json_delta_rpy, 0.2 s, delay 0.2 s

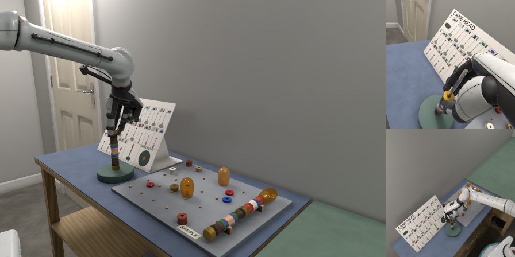R 519 281 184, -22 17 -96, 66 75 -2, 21, tips 21 46 176, 33 87 178, 8 88 178, -14 57 87, -30 57 79. Base. Camera 220 -689 429, 54 80 -24, 83 -56 0

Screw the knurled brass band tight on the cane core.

{"arm": {"position": {"x": -0.5, "y": -0.3, "z": -0.1}, "rotation": {"roll": -0.1, "pitch": -0.2, "yaw": -11.0}, "grip": 0.04, "ring": {"ring_x": 0.2, "ring_y": 0.6, "ring_z": -2.9}, "little": {"little_x": -0.5, "little_y": 0.6, "little_z": -1.6}}}
